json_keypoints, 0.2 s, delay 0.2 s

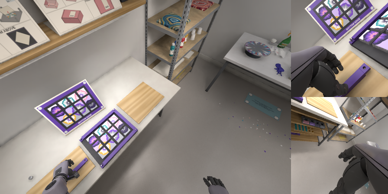R 213 -319 182, 0 -16 -99, 98 18 -3, 96, tips 15 -12 123, 26 105 124, 5 106 125, -16 106 122, -40 102 103. L 164 461 84, 1 0 -100, -65 -76 0, 34, tips 15 -22 124, 23 -71 125, 5 -71 125, -11 -40 66, -27 -38 59. Base. Camera 228 14 956, 52 11 -85, 21 -98 0
{"right": {"points": [213.4, -299.5, 300.0, 156.4, -329.1, 183.3, 270.4, -308.1, 179.9], "thumb": [15.1, -12.1, 123.1], "index": [25.9, 105.4, 124.4], "middle": [5.0, 106.4, 125.3], "ring": [-16.1, 106.2, 121.7], "little": [-39.7, 102.0, 103.2]}, "left": {"points": [163.3, 461.5, 204.3, 146.8, 440.8, 84.2, 181.6, 481.6, 84.4], "thumb": [14.9, -22.3, 124.4], "index": [22.6, -71.0, 125.3], "middle": [5.0, -70.9, 125.2], "ring": [-11.3, -40.1, 65.6], "little": [-27.1, -37.7, 59.0]}, "base": [0.0, 0.0, 0.000]}

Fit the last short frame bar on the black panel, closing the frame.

{"right": {"points": [213.3, -299.3, 300.0, 156.3, -329.1, 183.3, 270.4, -308.1, 179.9], "thumb": [15.0, -12.0, 123.1], "ring": [-16.1, 106.2, 121.8]}, "left": {"points": [114.2, 488.8, 192.7, 100.9, 465.4, 72.7, 128.0, 512.1, 72.7], "thumb": [14.8, -22.3, 124.3], "index": [22.2, -70.2, 125.2], "middle": [5.0, -70.5, 125.1], "ring": [-11.6, -40.5, 64.9], "little": [-27.4, -37.7, 58.7]}, "base": [0.1, -0.2, 0.000]}
